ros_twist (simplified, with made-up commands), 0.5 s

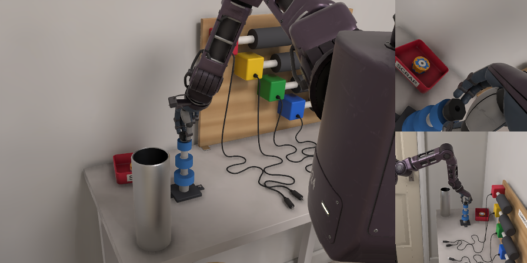R 318 -521 187, 0 1 -100, 43 -90 -1, 33, tips 13 16 104, 20 62 106, 5 62 106, -8 34 56, -18 33 50. Base. Camera 255 379 642, 3 -89 -45, -100 -4 2

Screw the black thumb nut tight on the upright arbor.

twist: {linear: {x: -0.003, y: 0.002, z: 0.000}, angular: {x: 0.01, y: -0.01, z: 1.74}}
gripper: {position: 0.033}
thumb: {thumb_x: 0.000, thumb_y: 0.000, thumb_z: 0.000}
index: {index_x: 0.000, index_y: 0.000, index_z: 0.000}
middle: {middle_x: 0.000, middle_y: 0.000, middle_z: 0.000}
ring: {ring_x: 0.000, ring_y: 0.000, ring_z: 0.000}
little: {little_x: 0.000, little_y: 0.000, little_z: 0.000}
cmd_vel: {linear: {x: 0.000, y: 0.000}, angular: {z: 0.000}}
